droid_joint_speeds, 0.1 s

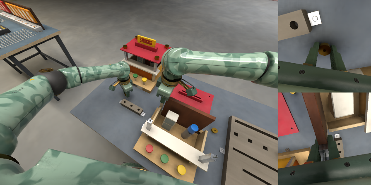R joints 96 21 -98 103 117 -99 44, 434 -45 172, 0 0 -100, -94 35 0, 15. L joints 72 28 -87 73 96 -88 26, 538 177 14, 0 0 -100, 73 68 0, 27. Torso joints 317. Base. Camera 147 14 584, 59 12 -80, 19 -98 0

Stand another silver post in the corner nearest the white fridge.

[-0.04, 0.00, -0.02, 0.02, -0.06, 0.03, 0.02, 1.00, 0.00, 0.01, 0.00, 0.01, 0.00, 0.00, 0.00, 1.00, 0.000, 0.000, 0.000, 0.00]
